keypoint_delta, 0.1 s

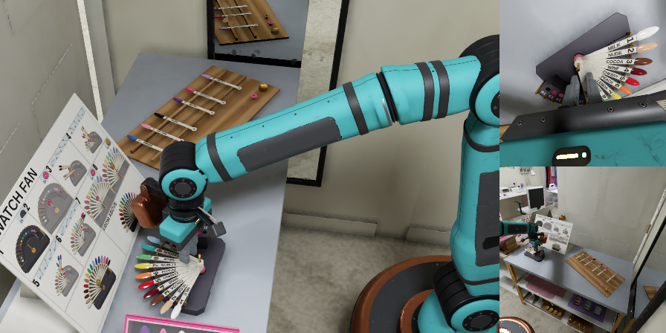R -97 913 768, 0 100 0, -49 0 -87, 15. Camera 1729, 2 66 75, 100 -3 0

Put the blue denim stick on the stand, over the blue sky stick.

R499480502501500500501500500
